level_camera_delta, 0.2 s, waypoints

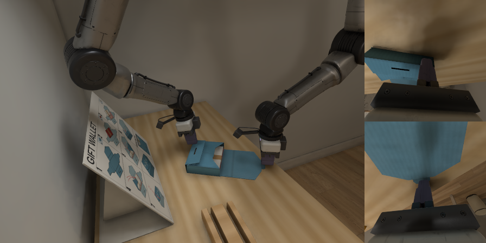R 244 495 566, 2 100 0, 24 0 97, 0. L -6 470 680, 17 98 -4, 24 0 97, 0. Base. Camera 516, -4 49 87, 100 9 0

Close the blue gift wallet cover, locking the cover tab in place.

R516509491500500500501 L501506498500500501500 B499500500
